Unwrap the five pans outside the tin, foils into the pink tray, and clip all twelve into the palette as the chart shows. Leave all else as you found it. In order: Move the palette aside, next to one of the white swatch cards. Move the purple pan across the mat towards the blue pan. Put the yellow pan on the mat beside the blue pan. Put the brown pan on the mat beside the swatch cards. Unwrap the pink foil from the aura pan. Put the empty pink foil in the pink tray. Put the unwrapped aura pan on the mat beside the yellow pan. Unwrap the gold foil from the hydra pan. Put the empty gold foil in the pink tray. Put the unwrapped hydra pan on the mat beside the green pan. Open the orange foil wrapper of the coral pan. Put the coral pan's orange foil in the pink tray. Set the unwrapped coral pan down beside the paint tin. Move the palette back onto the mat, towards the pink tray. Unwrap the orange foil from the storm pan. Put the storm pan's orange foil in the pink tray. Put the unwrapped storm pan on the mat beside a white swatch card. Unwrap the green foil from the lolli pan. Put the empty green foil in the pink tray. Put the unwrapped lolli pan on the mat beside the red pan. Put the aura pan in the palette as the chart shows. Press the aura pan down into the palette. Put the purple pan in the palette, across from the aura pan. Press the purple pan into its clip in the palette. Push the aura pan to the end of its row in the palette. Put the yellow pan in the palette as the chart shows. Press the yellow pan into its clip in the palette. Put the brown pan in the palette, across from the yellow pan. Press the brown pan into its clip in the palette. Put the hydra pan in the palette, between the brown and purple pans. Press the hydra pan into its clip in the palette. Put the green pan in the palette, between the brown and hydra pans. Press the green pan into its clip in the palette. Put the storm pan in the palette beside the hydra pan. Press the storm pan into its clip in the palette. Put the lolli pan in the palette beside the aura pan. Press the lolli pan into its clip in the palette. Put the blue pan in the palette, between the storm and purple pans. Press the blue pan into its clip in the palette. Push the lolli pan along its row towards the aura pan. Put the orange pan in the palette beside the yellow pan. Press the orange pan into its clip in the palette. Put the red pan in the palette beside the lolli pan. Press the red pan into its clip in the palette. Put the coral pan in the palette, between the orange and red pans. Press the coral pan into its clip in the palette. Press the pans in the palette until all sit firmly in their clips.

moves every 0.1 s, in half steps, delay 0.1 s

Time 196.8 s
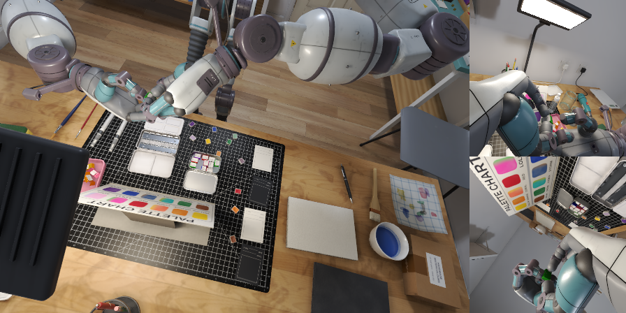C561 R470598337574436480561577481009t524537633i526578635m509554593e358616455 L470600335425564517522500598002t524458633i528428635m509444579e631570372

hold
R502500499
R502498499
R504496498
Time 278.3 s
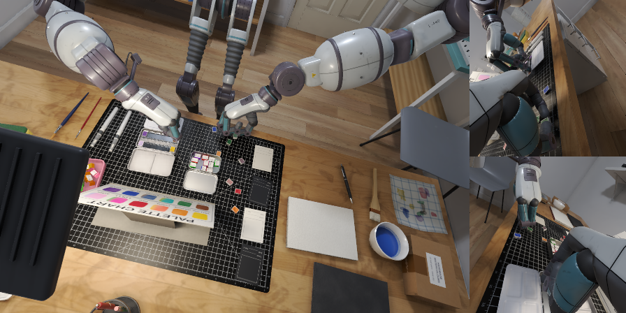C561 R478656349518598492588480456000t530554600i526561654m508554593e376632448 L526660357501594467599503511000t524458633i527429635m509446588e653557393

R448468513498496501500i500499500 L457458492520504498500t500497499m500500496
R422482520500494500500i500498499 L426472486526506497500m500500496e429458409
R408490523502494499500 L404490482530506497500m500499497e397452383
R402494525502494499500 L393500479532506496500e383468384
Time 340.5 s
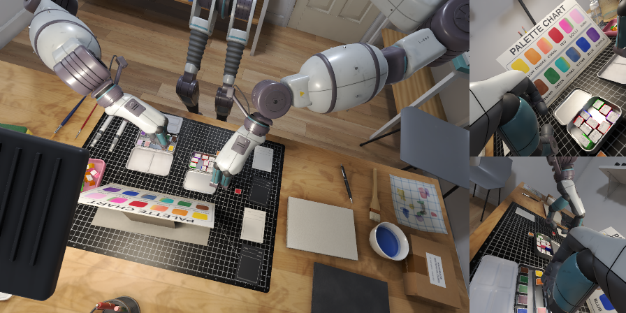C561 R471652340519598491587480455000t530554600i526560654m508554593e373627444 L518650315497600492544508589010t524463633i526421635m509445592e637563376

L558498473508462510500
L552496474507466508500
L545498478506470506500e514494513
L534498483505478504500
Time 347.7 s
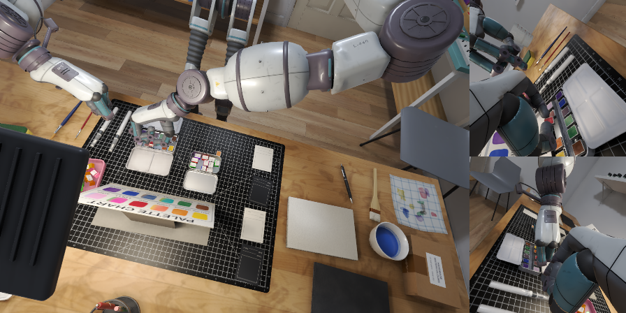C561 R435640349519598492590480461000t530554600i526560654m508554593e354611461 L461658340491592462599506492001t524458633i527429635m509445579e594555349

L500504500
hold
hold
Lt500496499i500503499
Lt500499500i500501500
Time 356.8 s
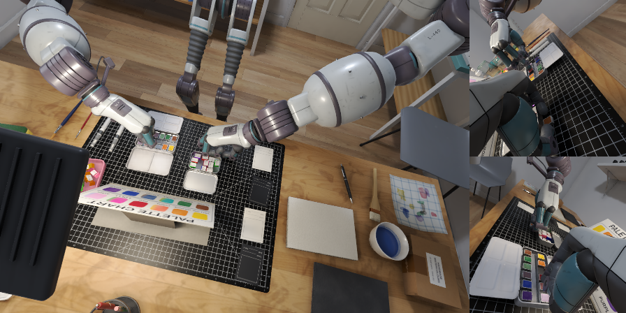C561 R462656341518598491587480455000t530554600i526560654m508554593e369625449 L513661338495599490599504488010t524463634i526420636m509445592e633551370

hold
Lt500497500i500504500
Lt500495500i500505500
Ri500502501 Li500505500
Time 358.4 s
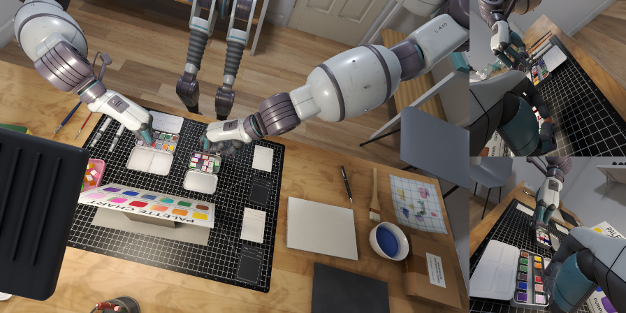C561 R460652341518598491587480456000t530554600i526561654m508554593e368624448 L511656338495599485599503488000t524458634i527430636m509446585e634548371

R424486503500496500500 L430484509479498500500m500500496e481542486
R423494501502494499500i500499500 L422500509478498501500e475570484
R426496502503494501500i500499500 L413506507473498501500m500500497
R432494501501496502500 L404504508471498502500m500499498
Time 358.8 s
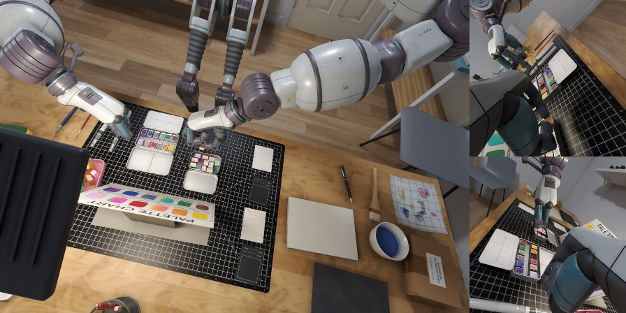C561 R444649342519598492589480459000t530555600i526561654m508554593e361618453 L497653339495595471599502488000t524458634i527430636m509446581e630553368

R444496501500496500500i500499500 L397502511470498503500
R460498502 L399502512470498503500
R478500501 L412504510471500502500
L428504506476500502500e440560483
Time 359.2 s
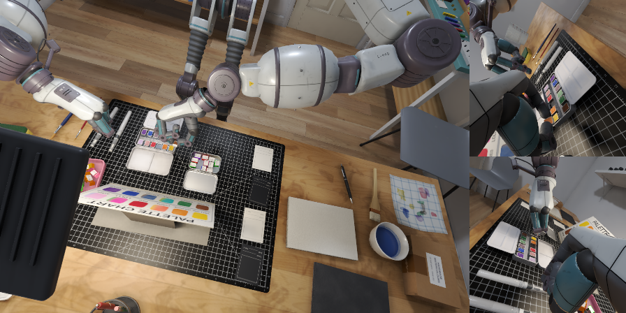C561 R434648342519598493590480461000t530554600i526560654m508554593e357615456 L477653340494588452599501490000t524458634i527430636m509445579e618570362

L446504505480500502500e457542487
L462504505488500502500
L480504504494500501500
hold
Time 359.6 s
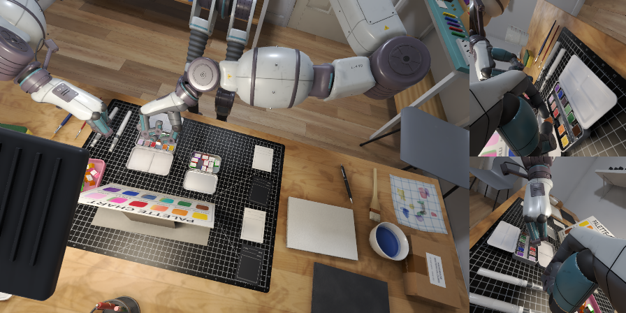C561 R434648342519598493590480461000t530554600i526560654m508554593e357614456 L466653340493582443599501490000t524458634i527430636m509445579e608579359

L500500500498500501500
hold
hold
L500512500
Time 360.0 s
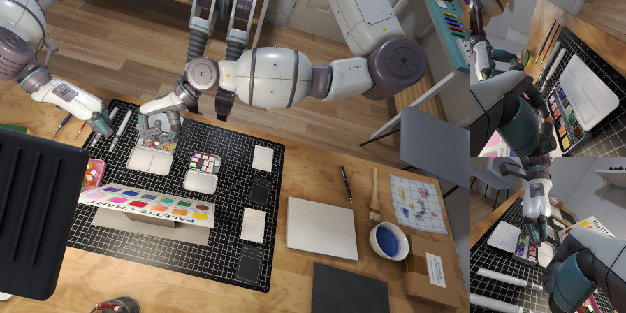C561 R434648342519598493590480461000t530554600i526560654m508554593e357614456 L466653340493581442599501490000t524458634i527430636m509445579e607580359

L499524498
L499528498498502501500
L501522497
hold
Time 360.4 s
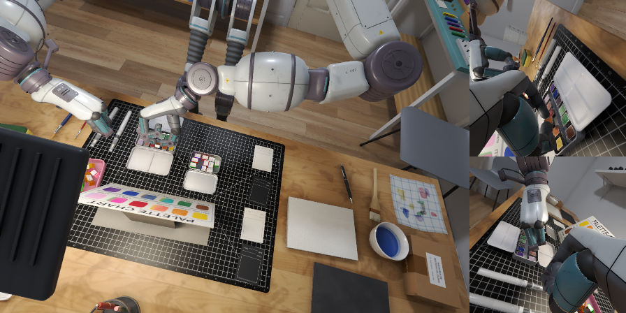C561 R434648342519598493590480461000t530554600i526560654m508554593e357614456 L466657340492581442599502489000t524458634i527430636m509445579e607583360

L501504502
hold
R500500500 L500502500
hold
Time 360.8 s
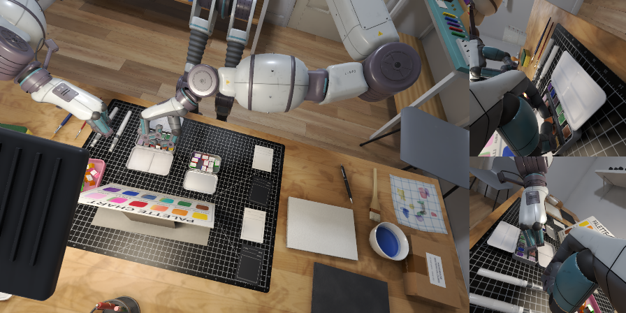C561 R434648342519598493590480461000t530554600i526560654m508554593e357614456 L466658340492581442599502489001t524458634i527430636m509445579e607584361

Lt500498499i500502499
Lt500499500i500500501
Lt500501500i500499500
hold
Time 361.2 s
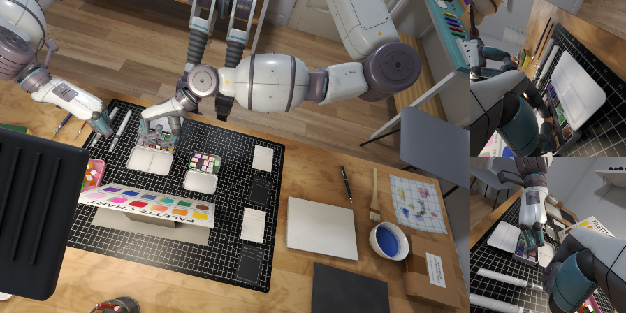C561 R434648342519598493590480461000t530554600i526560654m508554593e357614456 L466658340492581442599502489001t524458634i527430636m509445579e607584361

Lt500502500i500498500
Lt500502500i499497500
Lt500506500i499493500m500500501
Lt501508500i499489500m500501506
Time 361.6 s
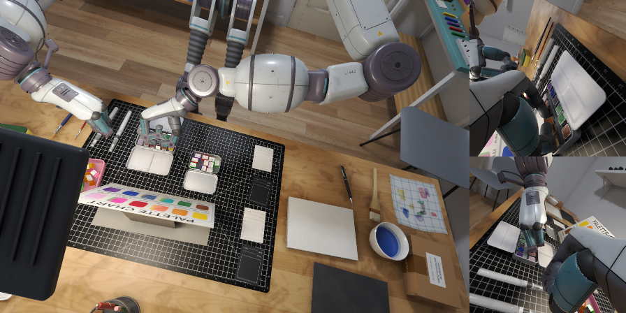C561 R434648342519598493590480461000t530554600i526560654m508554593e357614456 L466658340492581442599502489003t524460634i527428635m509445579e607584361

Lt501508500i499490500m500502509
Li499493500m500501509
L500490500502498499500m500500507
L500472500504496498500t500500499i500499500
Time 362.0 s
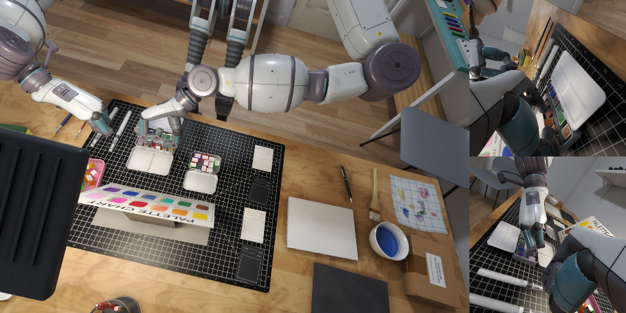C561 R434648342519598493590480461000t530554600i526560654m508554593e357614456 L466658340492581442599502489016t524468633i526417635m509447589e607584361

R509500500 L515458503509492500500t500498500i501503500m500499503
R527500499500502500500 L540456510517488502500t500496500i501504500e538460507
R550500500500504500500 L565456514523482504500t500495500i500504500e561454519
R570500498500506500500 L583454518527480503500e575452532
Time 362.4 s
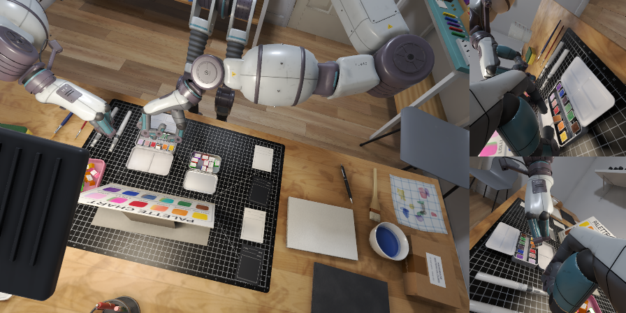C561 R437648342519598493589480460000t530554600i526560654m508554593e358615455 L471650341496585448600503496013t525466633i526419635m509446593e610579361

R583502498500506500500 L591452520530478504500e584450540
R596504495500506500500 L594454521530476504500e588448547
R591508495500506500500 L594454521530476504500
R579510495498506501500 L593454519531476503500
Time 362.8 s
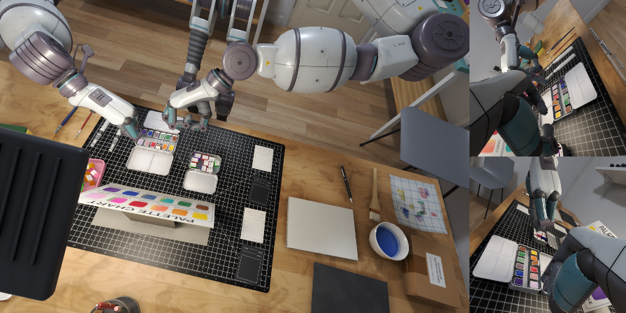C561 R455649341518598492588480456000t530554600i526560654m508554593e363620450 L490641346500594466599505512009t525463633i526421635m509445593e627569369

R560516497 L593454519532476505500
R540518498 L591456520531478503500
R523516501 L586458519529480502500
L575466516524482503500e556464565
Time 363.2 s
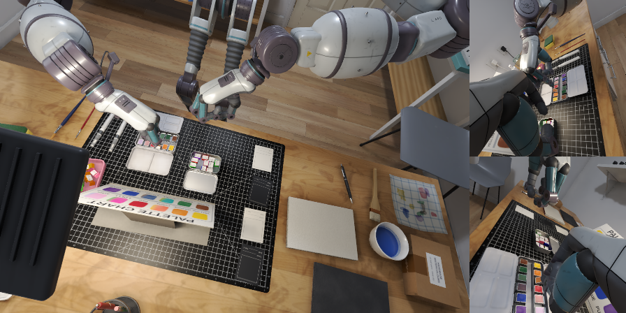C561 R466652340517598491587481454000t530554600i526560654m508554593e370625446 L509632352501599486596503529009t524463633i526421635m509445593e644560382

L559474511520486503500e542468552
L542482509514490501500
L525488504510494501500
L513494502
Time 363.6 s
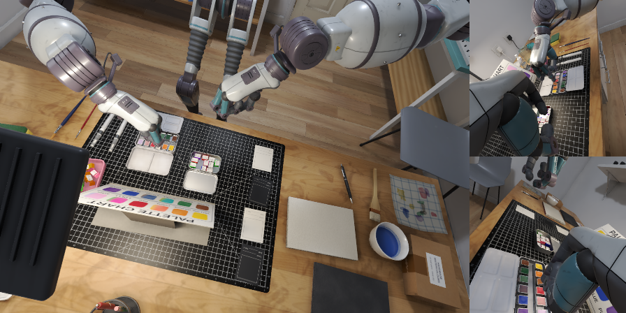C561 R466652341518598491587480454000t530554600i526560654m508554593e370625446 L520627355500600498593501538009t524463633i526421635m509445593e653554394

hold
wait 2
R500502496502500499500 Lt499506500i499494500
R499506494 Lt500509500i499491500
R500508496 Lt500512501i499489500
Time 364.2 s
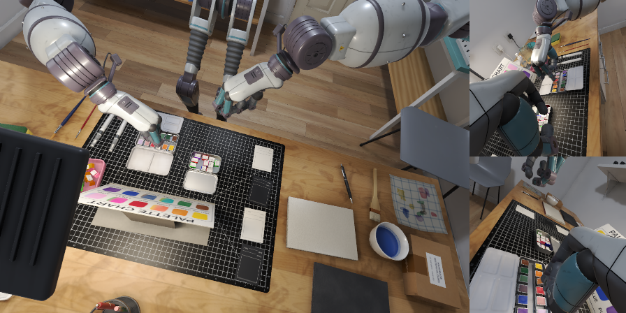C561 R466653340518598491587480454000t530554600i526560654m508554593e370625446 L521627355499600500592501538011t524464633i526420635m509445593e655553395

R499510498500502500500 Lt499512505i498489504
R500508500 Lt496511511i497489510
R499508503 Lt496510515i497491514
R499508503 Lt498509514i498491514
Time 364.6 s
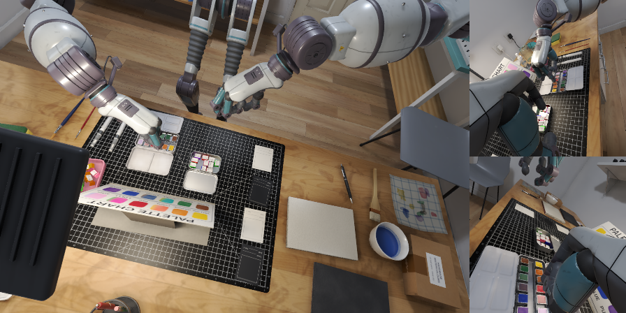C561 R466654340518598492586480454000t530554600i526560654m508554593e371626446 L521627355499600500592501538033t523478638i523405640m509445593e655553395

R499508503 Lt503510509
R501508502 Lt502507504i500494504
R502508504 Lt502504501
R502508504 Lt501502501
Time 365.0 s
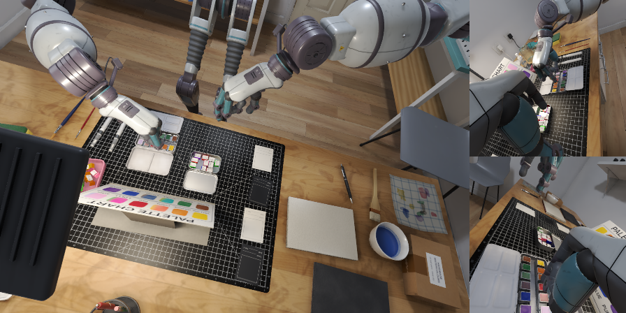C561 R466656340518598492586480454000t530554600i526560654m508554593e371626447 L521627355499600500592501538050t523491653i521394654m509445593e655553395

R499508503
Lt498500500
Lt498500500
hold
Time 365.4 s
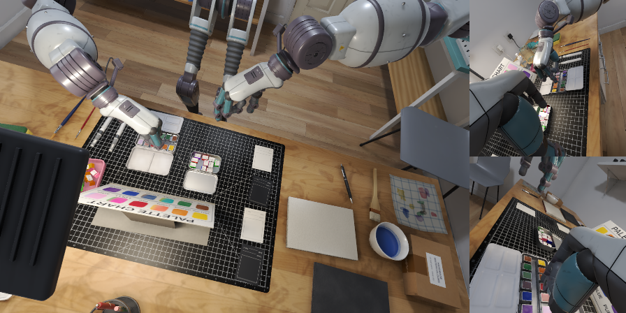C561 R466656341518598491586480454000t530554600i526560654m508554593e371627447 L521627355499600500592501538053t523493653i521392654m509445593e655553395

Ri500499500
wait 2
R500508500
hold
Ri500498499
R500506500
R500500500i501497499
R500496500i500500501
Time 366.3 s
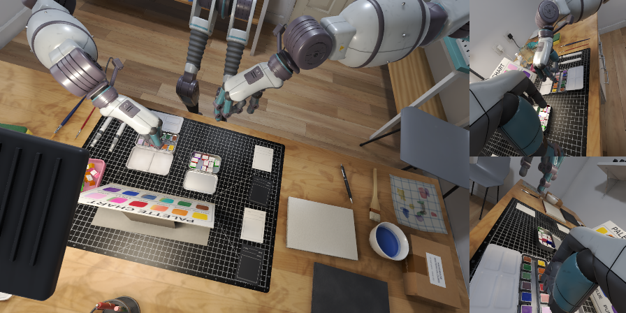C561 R467656341518598491586480454000t530555600i526560654m508554593e371627447 L521627355499600500592501538053t522493653i521392654m509445593e655553395

R500498500
R500504500499500503500i500499500
R500514500i500499500
R500514500
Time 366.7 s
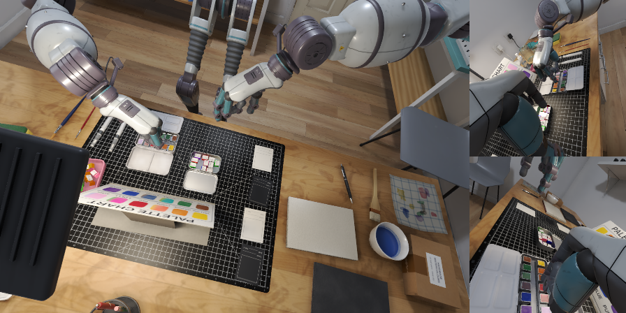C561 R466656341517598491586481454000t530554600i526560654m508554593e371626447 L521627355499600500592501538053t522493653i521392654m509445593e655553395

R498506501
R492498502
R477498504
R468502504
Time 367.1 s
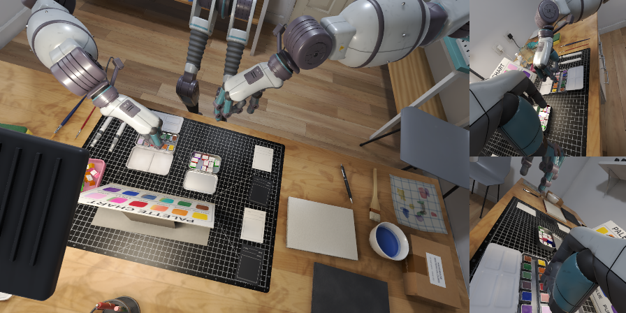C561 R466656341517598491587481454000t530554600i526560654m508554593e371626447 L521627355499600500592501538053t522493653i521392654m509445593e655553395

R479512503
R492512502
R498504501
R494498501
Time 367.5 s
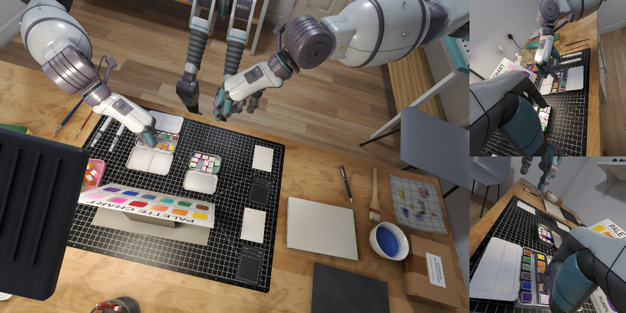C561 R462656341518598491586480454000t530554600i526561654m508554593e369625449 L521627355499600500592501538053t522493653i521392654m509445593e655553395

R476498502i500498499
R468502504
R479510503
R494512501i500501500
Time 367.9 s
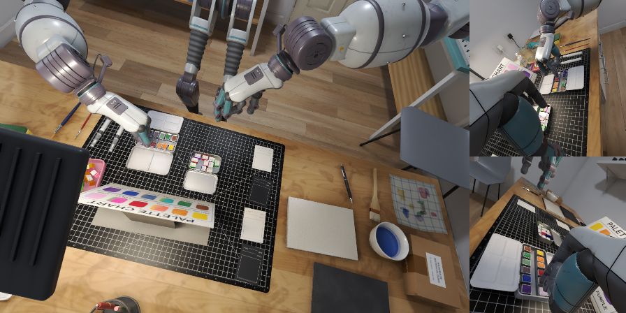C561 R458656342517598491587481454000t530554600i526559653m508554593e367624451 L521627355499600500592501538053t522493653i521392654m509445593e654553395

R500502500i500502501
R494496501
R479496503i500501500
R472502504
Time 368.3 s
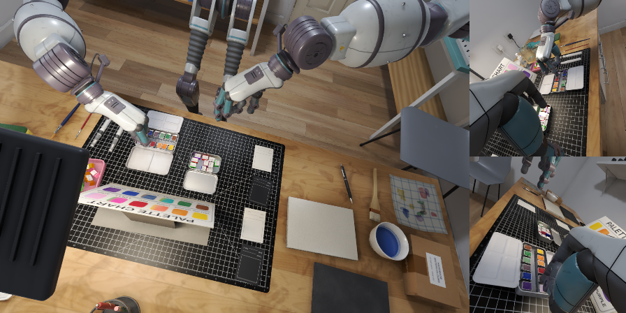C561 R457656342517598491587481454000t530554600i526561654m508554593e366623452 L521627355499600500592501538053t522493653i521392654m509445593e655553395

R481512503i500499500
Ri500501500
R500502500i499500500
R502498512i500499500
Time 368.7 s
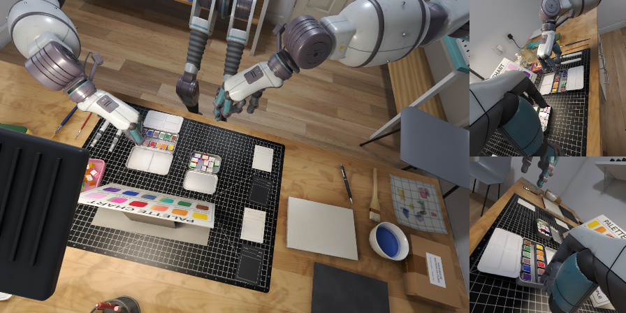C561 R453656343517598491586480454000t530554600i526561654m508554593e364622454 L521627355499600500592501538053t522493653i521392654m509445593e655553395

R506498545i500501500
R509502561i500499500
R506508545
R503510514i500498499
